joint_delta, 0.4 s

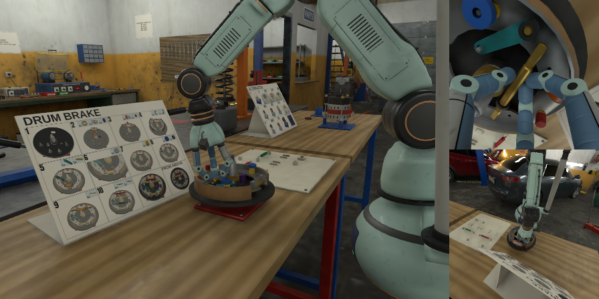R joints -17 26 104 -7 54 22, 420 113 74, -15 -11 -98, 99 -2 -15, 10, tips 0 -20 147, 8 6 144, -6 6 146. Torso joints 289. Base. Camera -9 787 355, 49 -83 -25, -86 -51 -1

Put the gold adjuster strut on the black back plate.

R498467486504547495498t500500500i500499500m501498499 B500500500
